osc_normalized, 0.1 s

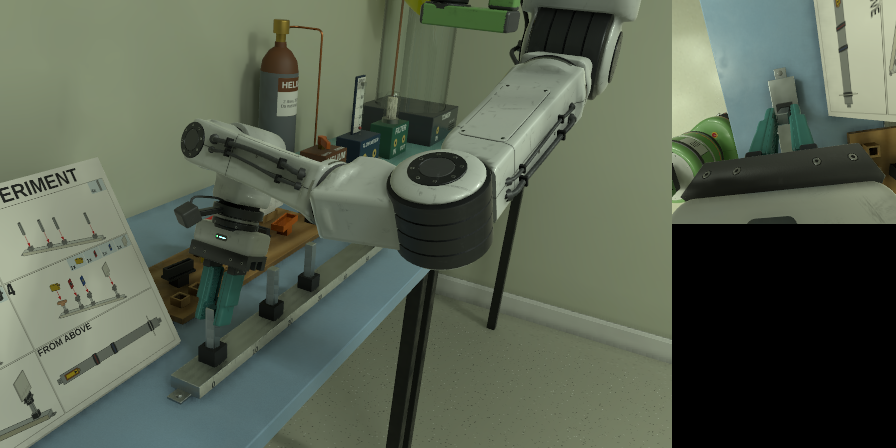R 679 305 94, 0 35 -94, 100 0 0, 21. Base. Camera 209 901 541, 41 -83 -37, -88 -47 8

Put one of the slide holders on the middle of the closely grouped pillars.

[0.007, -0.004, 0.074, 0.000, 0.000, 0.000, 0.39, 0.000, 0.000, 0.000]
